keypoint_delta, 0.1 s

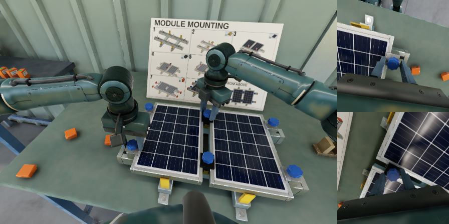R 142 385 409, 1 100 0, 51 0 -86, 41. L -107 386 273, -1 100 0, -98 -1 17, 41. Base. Head 8 43. Camera 509, 0 68 73, 100 0 0

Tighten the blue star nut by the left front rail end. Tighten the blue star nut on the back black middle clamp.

R500500500478500477522500524 L500500500503500468497500532 B500500500
